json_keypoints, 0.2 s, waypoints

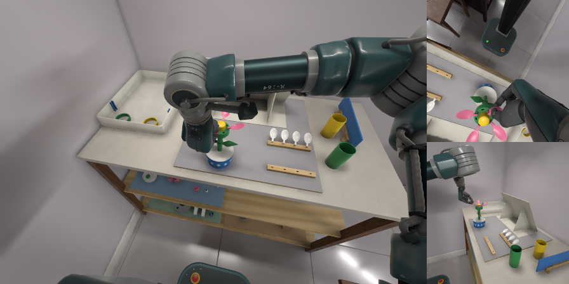R 444 77 220, 76 -14 -63, -62 14 -78, 0, tips 16 37 124, 16 52 126, 6 45 62, -10 43 56, -22 41 50. Base. Camera 128 15 579, 62 13 -78, 21 -98 0
{"arm": {"points": [352.6, 94.0, 295.7, 450.3, 76.1, 227.7, 438.0, 78.9, 212.2], "thumb": [15.5, 37.5, 124.0], "index": [16.4, 52.3, 125.7], "middle": [6.2, 44.8, 62.4], "ring": [-10.3, 43.1, 56.0], "little": [-22.1, 41.5, 50.5]}, "base": [0.0, 0.0, 0.000]}

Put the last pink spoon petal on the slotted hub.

{"arm": {"points": [351.4, 92.9, 293.8, 449.9, 75.4, 226.9, 437.7, 78.0, 211.2], "thumb": [17.8, 49.0, 120.2], "index": [17.8, 41.7, 121.7], "middle": [6.2, 44.9, 63.1], "ring": [-10.6, 42.5, 55.5], "little": [-21.7, 41.5, 50.4]}, "base": [0.1, 0.0, 0.000]}
